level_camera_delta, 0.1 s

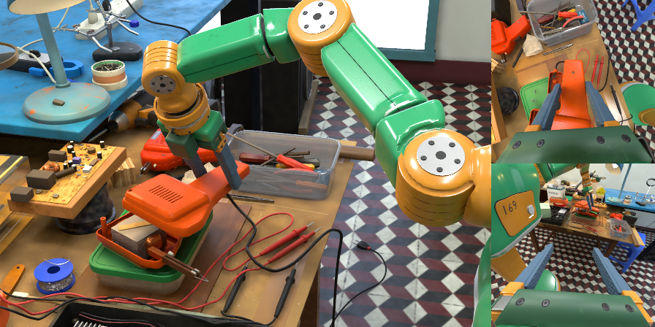R 492 413 738, -93 38 5, 5 0 100, 80. L -56 515 899, 23 89 39, 87 0 -50, 49. Camera 1280, -1 48 88, 100 3 0

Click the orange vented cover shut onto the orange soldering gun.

R499500500500500500500 L473505510500498499490
